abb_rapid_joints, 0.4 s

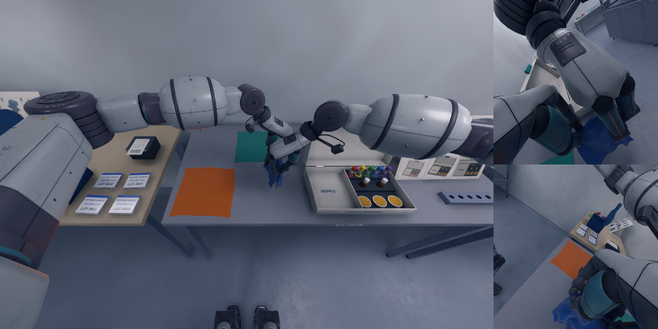R joints 93 59 -93 120 102 -52 -38, 514 -122 185, 0 -1 -100, -1 100 -1, 0, tips 22 51 151, 31 69 154, 6 68 153. L joints 93 27 -91 99 95 -51 -23, 605 -125 185, 0 0 -100, 0 100 0, 0, tips 22 -48 153, 32 -65 155, 6 -60 153. Torso joints 547. Base. Head 0 50. Camera 133 0 672, 64 0 -77, 0 -100 0
T_ROB_R: MoveAbsJ [92.7,59.0,-92.7,119.6,102.4,-52.4,-37.7], vmax, fine, tool0;
T_ROB_R: g_MoveTo 0.0;
T_ROB_R: Set_thumb [21.7,51.2,151.3];
T_ROB_R: Set_index [30.6,69.3,154.3];
T_ROB_R: Set_middle [6.1,67.6,153.5];
T_ROB_L: MoveAbsJ [93.0,27.4,-91.2,99.3,94.9,-50.9,-23.1], vmax, fine, tool0;
T_ROB_L: g_MoveTo 0.0;
T_ROB_L: Set_thumb [22.4,-47.8,153.1];
T_ROB_L: Set_index [31.6,-65.1,154.8];
T_ROB_L: Set_middle [6.0,-59.9,152.8];
Set_torso [547.4];
Set_base [0.0,0.0,0.0];
Set_head [0.0,50.0];

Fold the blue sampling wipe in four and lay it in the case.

T_ROB_R: Set_thumb [24.8,74.4,141.2];
T_ROB_R: Set_index [28.6,51.8,147.0];
T_ROB_R: Set_middle [6.9,60.4,150.2];
T_ROB_L: Set_thumb [24.4,-76.7,141.0];
T_ROB_L: Set_index [28.7,-44.9,145.6];
T_ROB_L: Set_middle [6.5,-53.9,149.3];
Set_base [0.1,0.1,0.0];
Set_head [-0.1,50.0];
